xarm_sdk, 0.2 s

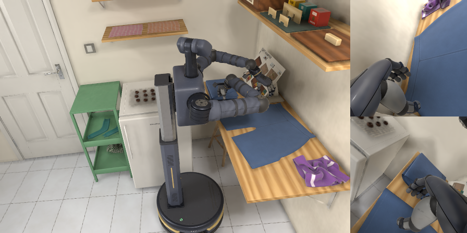R 275 246 115, 0 1 -100, -18 98 1, 59, tips 15 10 124, 21 84 126, 4 84 125, -12 85 122, -26 84 111. L 558 203 147, 17 4 -98, -68 73 -9, 60, tips 15 -9 124, 21 -84 126, 4 -84 125, -12 -85 122, -26 -84 111. Base. Camera -55 -1277 1103, 0 81 -59, 100 -5 -7
right.set_servo_cartesian([275.5, 245.6, 114.6, 179.6, 0.3, -169.7])
right.set_gripper_position(526)
right.move_thumb(14.6, 9.8, 124.3)
right.move_index(21.0, 84.2, 125.6)
right.move_middle(4.1, 84.0, 125.4)
right.move_ring(-12.4, 85.2, 121.7)
right.move_little(-26.4, 83.6, 110.7)
left.set_servo_cartesian([558.4, 203.5, 147.3, -174.8, 8.7, -136.5])
left.set_gripper_position(530)
left.move_thumb(14.7, -9.3, 124.3)
left.move_index(21.0, -84.2, 125.6)
left.move_middle(4.1, -84.0, 125.4)
left.move_ring(-12.4, -85.2, 121.6)
left.move_little(-26.4, -83.6, 110.7)
base.move(0.0, 0.0, 0.0)

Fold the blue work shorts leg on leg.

right.set_servo_cartesian([274.5, 248.4, 102.6, 179.5, 0.4, -169.7])
right.move_index(20.9, 84.4, 125.7)
right.move_middle(4.1, 84.2, 125.4)
right.move_ring(-12.5, 85.0, 121.7)
right.move_little(-27.3, 86.6, 109.0)
left.set_servo_cartesian([564.2, 201.0, 144.0, -173.7, 7.7, -126.8])
left.set_gripper_position(533)
left.move_thumb(14.7, -8.9, 124.2)
left.move_index(20.9, -84.4, 125.6)
left.move_middle(4.1, -84.1, 125.3)
left.move_ring(-12.4, -85.0, 121.6)
left.move_little(-27.3, -86.6, 109.0)
